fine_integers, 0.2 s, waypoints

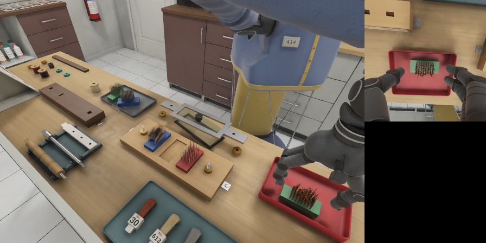R 772 -197 75, -1 -1 -100, -56 -83 2, 98, tips 0 -61 176, 15 59 178, -15 59 178. Base. Camera 1036 -486 512, -75 -3 -66, -3 100 -1
77223,-19650,7482,29901,-9145,-48,9758,0,-6121,17641,1517,5904,17797,-1517,5870,17800,0,0,0

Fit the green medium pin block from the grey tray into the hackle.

76305,-20832,11611,29873,-9137,-88,10217,0,-6368,17634,1517,6186,17786,-1517,6138,17788,3,3,3
